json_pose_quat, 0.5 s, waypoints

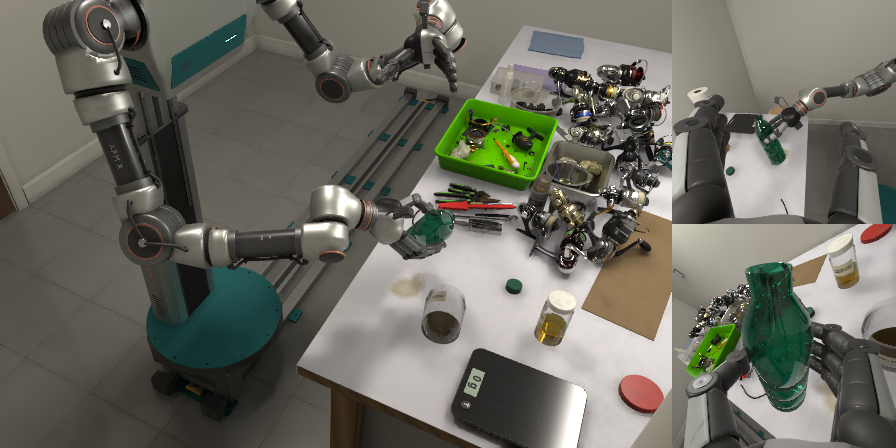R 678 -46 165, 71 58 -40, 34 -78 -52, 57, tips 0 -42 145, 23 32 146, 0 33 146, -23 34 146. L 553 118 404, 22 -95 -21, -97 -18 -19, 126, tips 0 76 145, 23 -74 147, 0 -74 147, -23 -74 147. Camera 895 -933 953, -33 68 -66, 89 46 2
{"right": {"position": [0.678, -0.046, 0.165], "rotation": [0.328, -0.836, -0.033, -0.439], "gripper": 0.057, "thumb": [0.000, -0.042, 0.145], "index": [0.023, 0.032, 0.146], "middle": [0.000, 0.033, 0.146], "ring": [-0.023, 0.034, 0.146]}, "left": {"position": [0.553, 0.118, 0.404], "rotation": [0.344, 0.558, -0.541, 0.527], "gripper": 0.126, "thumb": [0.000, 0.076, 0.145], "index": [0.023, -0.074, 0.147], "middle": [0.000, -0.074, 0.147], "ring": [-0.023, -0.074, 0.147]}}

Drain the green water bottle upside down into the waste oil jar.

{"right": {"position": [0.679, -0.037, 0.168], "rotation": [0.254, -0.812, -0.122, -0.511], "gripper": 0.042, "thumb": [0.000, -0.021, 0.142], "index": [0.023, 0.021, 0.144], "middle": [0.000, 0.021, 0.144], "ring": [-0.023, 0.022, 0.144]}}
